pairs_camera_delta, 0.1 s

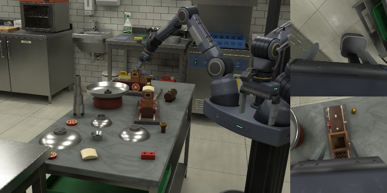R -44 -185 2112, -50 76 41, 30 -29 91, 70. L 366 62 1085, -3 95 31, -55 -28 79, 110. Base. Camera 1441, 3 -95 -31

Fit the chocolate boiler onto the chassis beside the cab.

R: position x=+38 y=+10 z=-12 rotation rx=-0.3 ry=+10.6 rz=+4.6 grip=+4 | L: position x=+0 y=+0 z=+0 rotation rx=+0.0 ry=+0.0 rz=+0.1
